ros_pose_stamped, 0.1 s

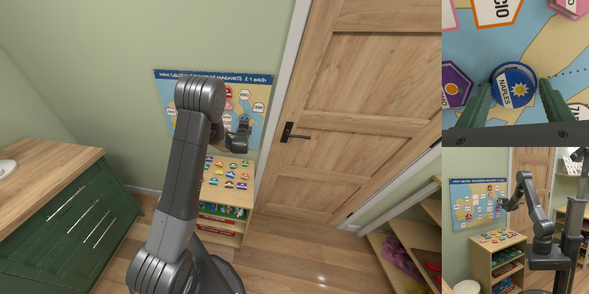R 381 -639 319, 63 -78 3, -5 0 100, 56. Base. Head -40 40. Camera -104 -58 742, 59 -49 -64, -64 -77 0
pose: {position: {x: 0.3809, y: -0.6392, z: 0.3194}, orientation: {x: 0.659, y: 0.221, z: 0.253, w: 0.673}}
gripper: {position: 0.0555}
base: {forward: 0.0000, left: 0.0000, turn_left: 0.000}
head: {pan: -0.699, tilt: 0.694}

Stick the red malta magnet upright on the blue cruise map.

pose: {position: {x: 0.3828, y: -0.6414, z: 0.3211}, orientation: {x: 0.675, y: 0.226, z: 0.247, w: 0.658}}
base: {forward: -0.0001, left: -0.0001, turn_left: 0.000}
